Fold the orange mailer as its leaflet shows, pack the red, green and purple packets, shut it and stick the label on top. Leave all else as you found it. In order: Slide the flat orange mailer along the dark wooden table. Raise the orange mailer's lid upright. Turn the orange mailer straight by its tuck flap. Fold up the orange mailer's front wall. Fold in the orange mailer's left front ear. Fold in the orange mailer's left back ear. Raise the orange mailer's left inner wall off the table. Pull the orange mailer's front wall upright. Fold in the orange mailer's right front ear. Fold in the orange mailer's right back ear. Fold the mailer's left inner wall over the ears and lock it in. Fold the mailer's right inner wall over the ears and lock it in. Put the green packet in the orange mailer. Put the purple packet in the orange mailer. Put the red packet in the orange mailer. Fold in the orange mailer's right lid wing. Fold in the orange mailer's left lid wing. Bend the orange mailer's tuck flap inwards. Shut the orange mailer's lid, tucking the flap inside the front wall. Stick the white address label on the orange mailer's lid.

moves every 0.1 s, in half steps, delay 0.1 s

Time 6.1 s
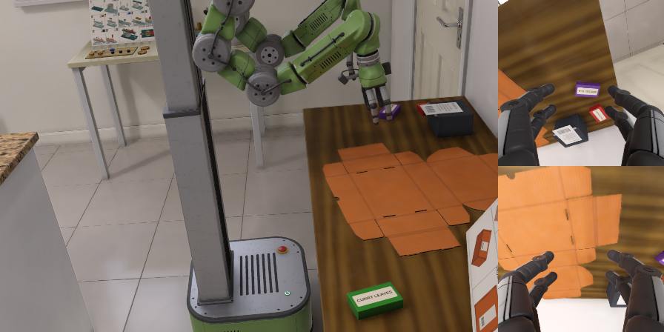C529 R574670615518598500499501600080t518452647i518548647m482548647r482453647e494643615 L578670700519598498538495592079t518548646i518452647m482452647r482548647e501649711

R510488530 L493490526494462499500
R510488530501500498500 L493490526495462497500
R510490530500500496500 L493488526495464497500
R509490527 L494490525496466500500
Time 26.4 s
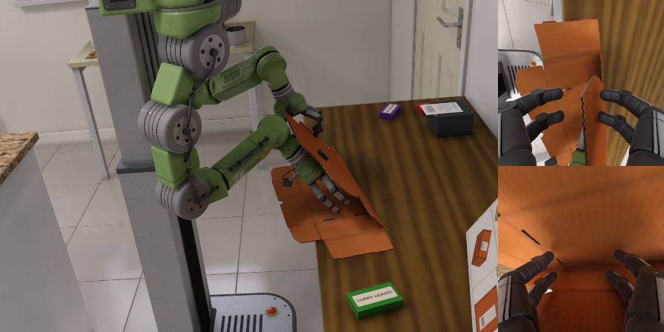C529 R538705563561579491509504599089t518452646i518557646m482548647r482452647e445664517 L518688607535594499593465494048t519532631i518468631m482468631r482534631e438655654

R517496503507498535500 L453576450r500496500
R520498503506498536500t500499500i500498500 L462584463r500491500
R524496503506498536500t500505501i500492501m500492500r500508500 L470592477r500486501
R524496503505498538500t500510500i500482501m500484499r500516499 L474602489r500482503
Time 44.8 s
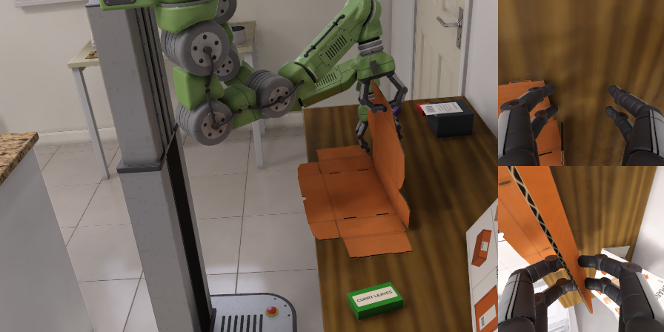C529 R570651569519593469595474482001t519487628i518504628m482512629r482495629e497624552 L580708637520598499598480495079t519548647i518453647m482454647r482548646e492660632

R498502499t499507497i501491494m501486492 Li500496500
Lm500490500
R496502500500504500500
R491502499500508500500 Li500496500m500492500
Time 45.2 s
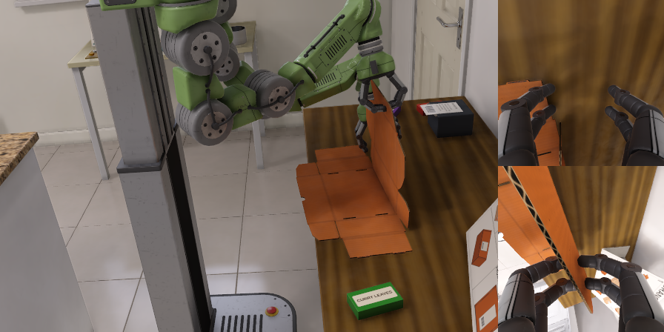C529 R570651569519593469595474482000t518487629i518503628m482512629r482495629e497624552 L580708637520598499598480495080t519548647i518452647m482452647r482548646e492660632

R484502500500510500500
R481502500498512499500
R478502501498512499500 Li500497499
R480502502500514500500 Lm500493499
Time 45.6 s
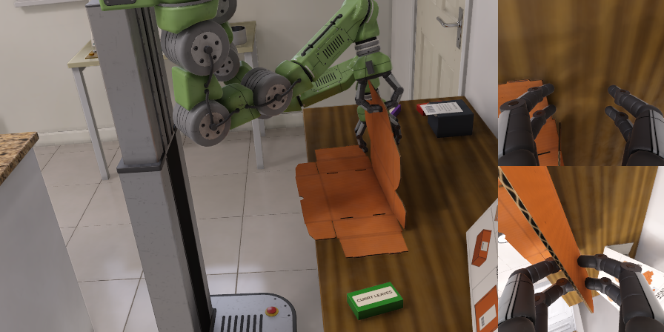C529 R566651569518593468594474476000t518487629i518503628m482512630r482495629e495622552 L580708637520598499598480495081t519548647i518451647m482452647r482548646e492660632

R481502500501514498500 Li500498499
Li500501500
Li500502500
Ri501492495m501485491
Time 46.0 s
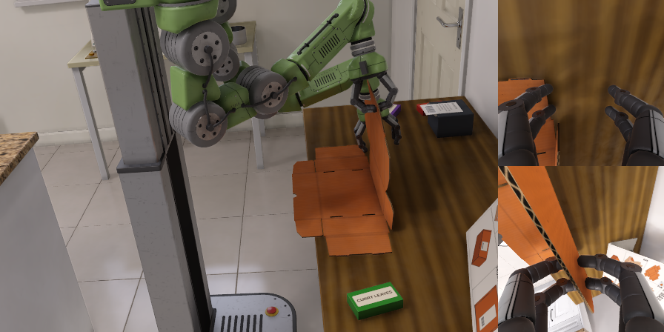C529 R564651569517593467592474472000t518487629i518503628m482512630r482495628e493621551 L580708637520598499598480495081t519548647i518451646m482451646r482548646e492660632

Li500502501
R498500499500500500500 Lm500494500
Li500501500
hold
Li500501500
R498498499500500500500 Lm500495500
hold
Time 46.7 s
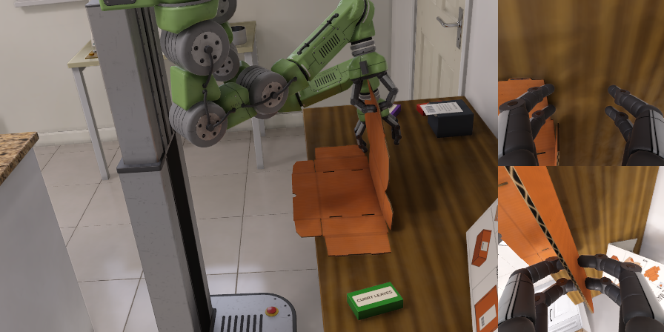C529 R564651569517593467593474473000t518487629i518503629m482512630r482495628e493621551 L580708637519598499598481495080t519548647i518452646m482451646r482548646e492660632

hold
Lm500496500
Rr500512492 Li500501500r500499500
Rt500503498i500496498m500493496r500506496 L500498500t500495498i500506497m500505499r500494497
Rt500499500i500499500m500499500r500501500 L507488504t500490492i500512490m500512491r500488489
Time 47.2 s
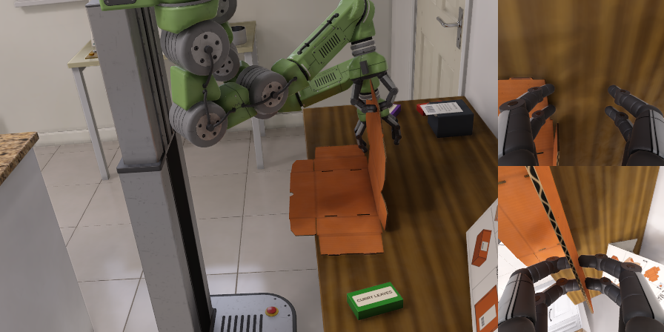C529 R564651569516593467593474473000t518488629i518504629m482512630r482495628e493621551 L580708637519598499598481495077t519547647i518454646m482451646r482546646e492660632

R500500500500498500500i500501500m500501500r500499500 L511464509t500489490i500513486m500513490r500487486
R504502500502492501500t500498500i500502500m500502500r500498500 L505438510t500491489i500506492m500512486r500495493
R512502500505486503500t500497500i500503500m500502500r500497500 L498426511501500498500t500497495i500503493m500504493r500496493
R523500500505480503500t500496500i500504500m500504500r500496500 L494428510t500499498i500502496m500503495
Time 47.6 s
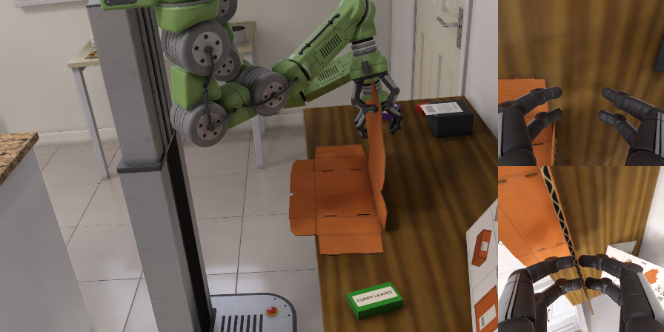C529 R566651569517594470594476477004t518485629i518505629m482513630r482493629e494622551 L581698639520598500598480495052t519535635i518466634m482467633r482534634e495658633

R533498499507476504500t500492501i500514501m500509500r500487501 L482444506507498500500m500501498
R539498498507472504500t500487501i500519501m500514500r500482501 L467462501512498500500t500499499r500500499
R537498497507478504500t501487501i500520501m500514500r500481501e527496498 L439478496516498500500t500498497e483498494
R534500498507486504500t501493501m500509501r500487501e527490498 L414484494517496499500t500497498i500501500m500501499r500499500e427512488
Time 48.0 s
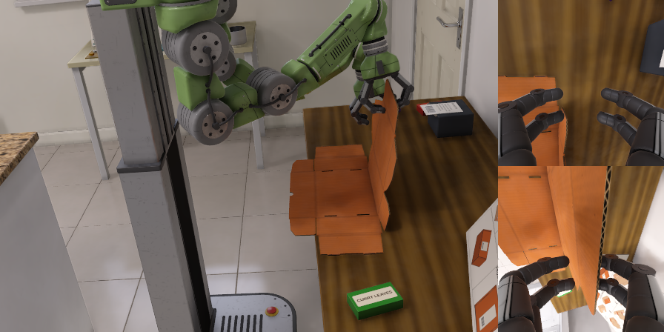C529 R574651569518596477598480493034t518473630i518523630m482526630r482477630e499622551 L575689640520598506598480495050t519534634i518468631m482468631r482532631e491657632

R532500498509494505500 L394490494517496499500t500497501i500506498m500506498r500494498
R528502496509496505500i500503500 L384494495517496499500t500500501i500499500m500499500r500501500
R525502497509498505500 L408496497513498501500t500500498m500498501r500502501
R523500497509498505500 L447498498i500497501m500497501r500503501
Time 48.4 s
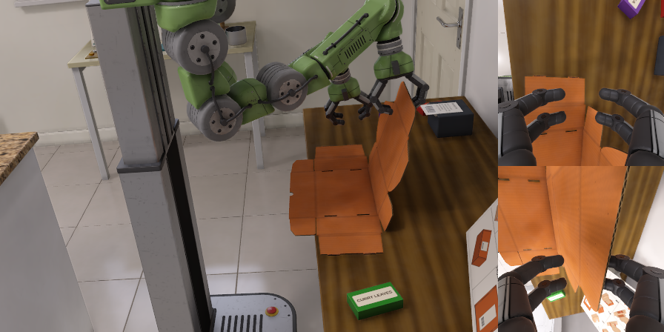C529 R580652569514597482599485495043t519470631i518530631m482530631r482471630e506620551 L554687640522596518598479495047t519532633i518469630m482469630r482531630e470659630

R523486497508500502500 L479500499
R518470497507500500500 L494502499t500500499
R505452499509498494500e495470492 Le500502500
R486442501508498484500e475482492
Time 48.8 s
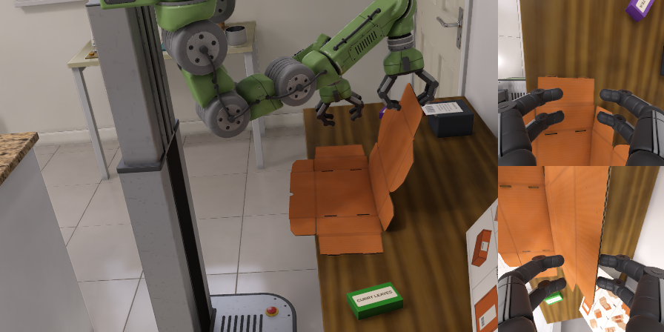C529 R584647569514598488599485495044t519470631i518530631m482530631r482470630e509616551 L552687640521596518598480494048t519532631i518468631m482468631r482532631e468659630

R464450501508498479500
R446472500508498479500
R427492497506498483500
R406504496505498484500e416560477 Le501500498
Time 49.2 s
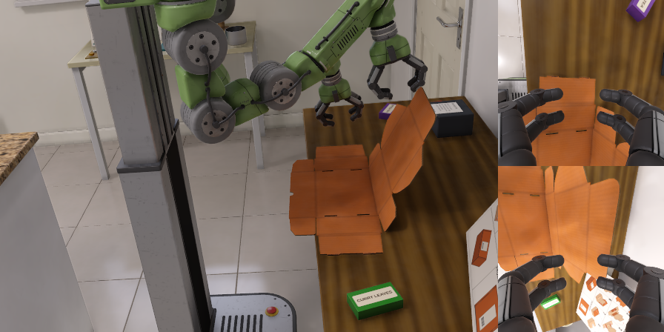C529 R575640570529596494596471495044t519471631i518530631m482530631r482470630e497620547 L551687640521596518598480495048t519532631i518468631m482468631r482532631e468659630

R392510497506498487500e411568474 Le502498501
R385514496505498489500e407562469 Le500496500
R412510495502500492500
R454506498
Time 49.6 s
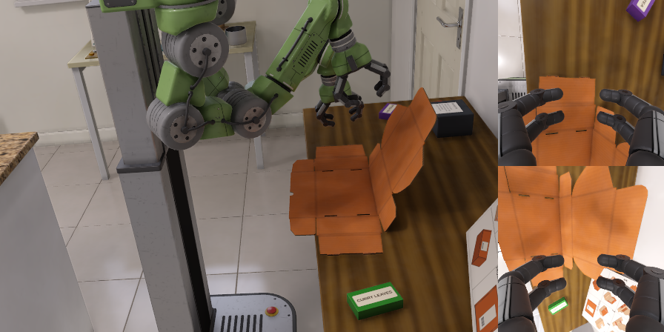C529 R554642569538592497592462496044t519471631i518530631m482530631r482470630e479633541 L551687640521596518598480495048t519532631i518468631m482468631r482532631e468658630

R488504500
hold
hold
hold
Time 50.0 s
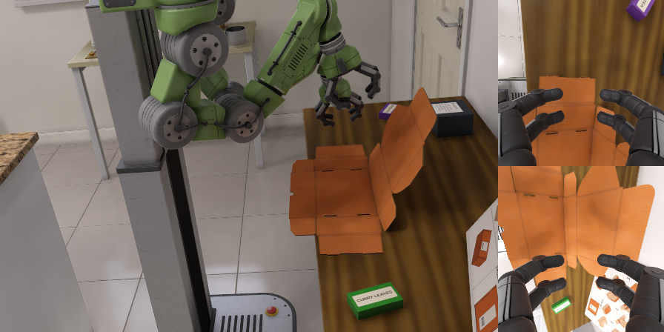C529 R553642569537593497593463495044t519471631i518530631m482530631r482470630e478633541 L552687640521596518598480495048t519532631i518468631m482468631r482532631e468658630

R485514498497486505500t500497500i500503500m500503500r500497500
R474530496493472507500t500494506i500508508m500508508r500492508
R473540495489466510500t500489512i500513515m500513515r500486515
R475542494489466510500t500486514i500511513
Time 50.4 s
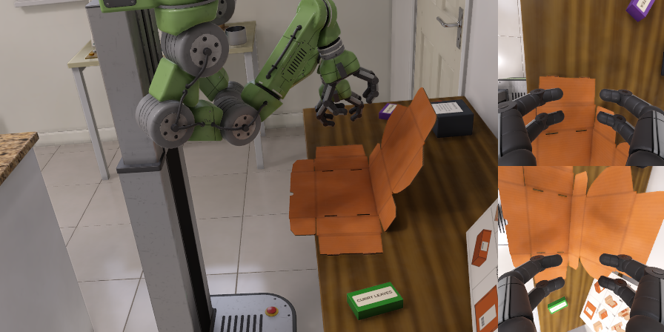C529 R549647569534594498594467511058t519464637i518538638m482538639r482462638e475634539 L551687640521596518598480494048t519532631i518468631m482468631r482532631e468658630

R479542496489466510500i500510508m500510508r500490508 L497500498499500497500
R479544496489466510500 L490500494498502496500
R482542496489466510500 L466500479493504493500
R483542497491466511500 L442500465487506490500
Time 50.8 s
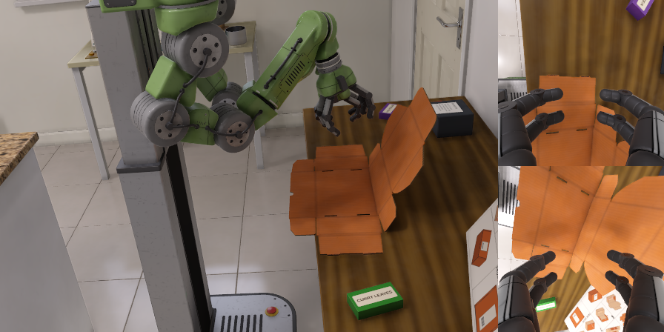C529 R546657568527596498590475536078t519454646i518548646m482548647r482452646e471637537 L549687638523596516597477494048t519532631i518468631m482468631r482532631e464659630

R488542497491466511500t500498500 L421504449481508489500
R491544499489468510500 L413506440480510490500
R497544498490468508500 L412508432482510491500
R498544499493466507500 L416508430484508492500
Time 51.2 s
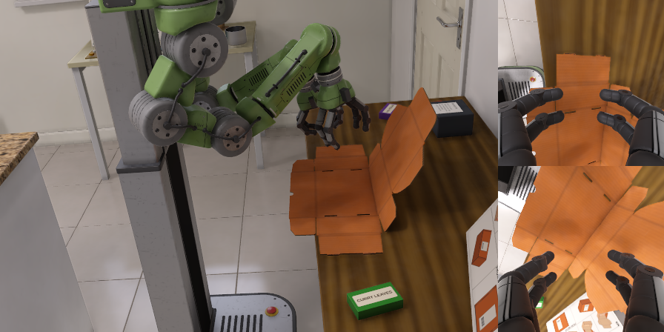C529 R544666568521598497580485558080t519452646i518548646m482548647r482452646e471639537 L533688626531595503595469491048t519532631i518468631m482468631r482532631e443659633

R501546498496466507500 L423512423489504495500
R503546499496464507500 L430518419
R503548499496464507500 L438528425
R504550500496464507500e499506497 L445538433e512494554
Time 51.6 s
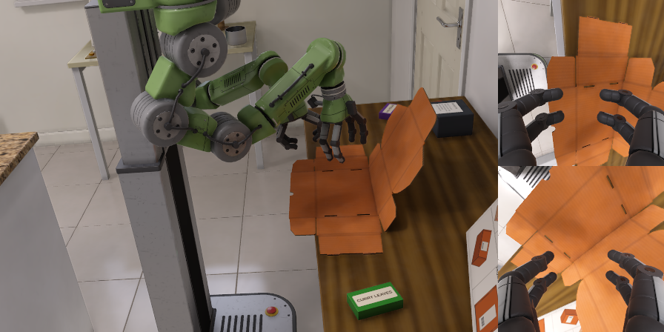C529 R544674567517599498566490575080t519452646i518548646m482548647r482452646e471642536 L520691612534594498594466491048t519532631i518468631m482468631r482532631e434656645

R505550499498464508500 L455556447e530496570
R504550498498464508500 L461572460
R504552498496466507500 L471578478
R504552498496466507500 L484570492
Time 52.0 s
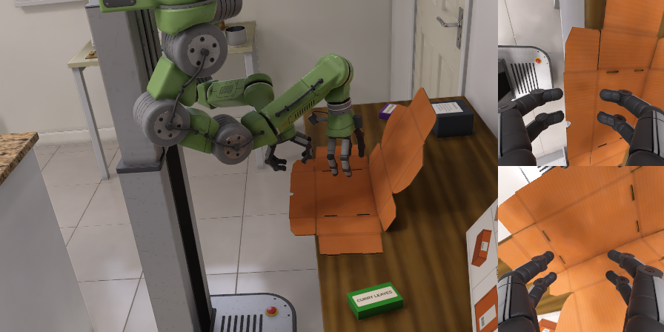C529 R545686567510599499543496590080t519452646i518548646m482548647r482452646e471644536 L510705602534594498594466491048t519532631i518468631m482468631r482532631e440656662

R505554499497466505500 L496558500
R505556499497466505500 L505546499
R507560500498472508500 L508528498
R508566498499478509500 L507512500
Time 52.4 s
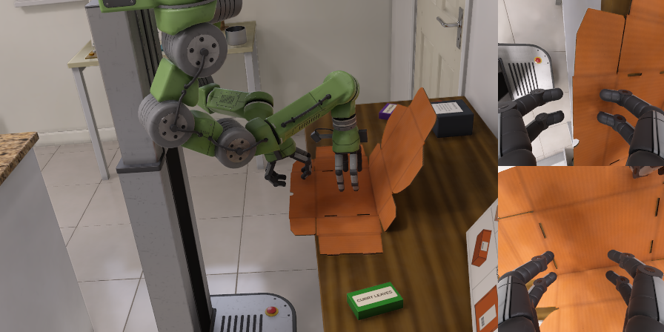C529 R546698567505600498521500598080t519452646i518548646m482548647r482452646e474647537 L511715602533594498594467491048t519532631i518468631m482468631r482532631e440656661

R507562497502482508500
R504556498502484508500
R501544498500490504500
R501534498
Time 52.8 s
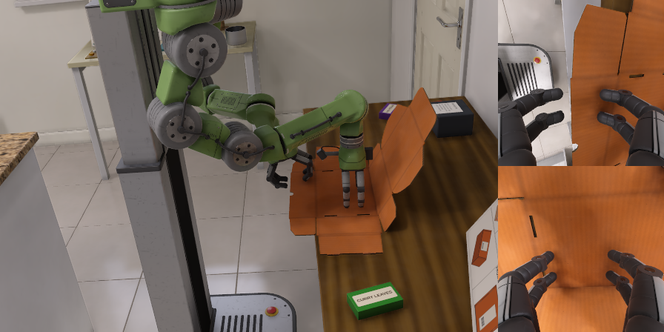C529 R548710567500600499510501600080t519452646i518548646m482548646r482452646e477650538 L511715602533594497594467491048t519532631i518468631m482468631r482532631e439657661

R498526499 L498500499
R496530495
R496532495i500501501r500501501
Rm500502501
